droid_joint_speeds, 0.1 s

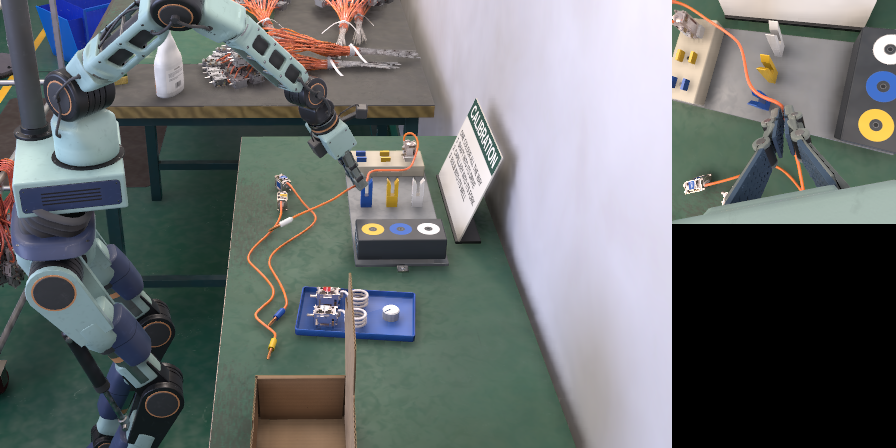R joints 50 45 46 111 -55 15 16, 605 -64 910, 47 16 -87, 26 -96 -4, 4. Torso joints 374. Base. Camera 90 -1841 1887, 22 83 -51, 97 -24 2

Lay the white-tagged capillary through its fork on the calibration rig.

[-0.25, 0.22, 0.04, -0.81, 0.41, 1.02, 0.01, 1.00, 0.001, 0.000, 0.000, 0.00]
